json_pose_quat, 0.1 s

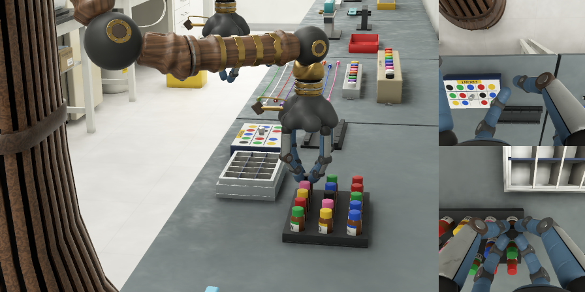R 640 -176 68, 0 0 -100, 75 66 0, 19, tips 0 -19 180, 20 0 179, 0 20 179, -20 0 179. L 398 321 173, 1 0 -100, -65 76 0, 12, tips 0 16 179, 146 0 158, 0 -16 179, -146 0 158. Camera 676 -1697 625, -14 94 -31, 99 14 -2
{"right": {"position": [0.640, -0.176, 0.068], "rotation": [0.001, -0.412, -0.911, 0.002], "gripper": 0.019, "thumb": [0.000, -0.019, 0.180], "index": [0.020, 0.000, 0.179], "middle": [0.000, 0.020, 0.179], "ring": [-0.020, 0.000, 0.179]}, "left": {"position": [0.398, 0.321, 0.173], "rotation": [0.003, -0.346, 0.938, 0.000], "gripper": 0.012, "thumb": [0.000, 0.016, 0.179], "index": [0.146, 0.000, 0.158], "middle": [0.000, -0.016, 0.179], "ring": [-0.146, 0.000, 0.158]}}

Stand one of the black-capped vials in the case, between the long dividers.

{"right": {"position": [0.640, -0.176, 0.069], "gripper": 0.004, "thumb": [0.000, -0.013, 0.176], "index": [0.012, 0.000, 0.175], "middle": [0.000, 0.012, 0.175], "ring": [-0.013, 0.000, 0.175]}, "left": {"thumb": [0.000, 0.016, 0.178]}}
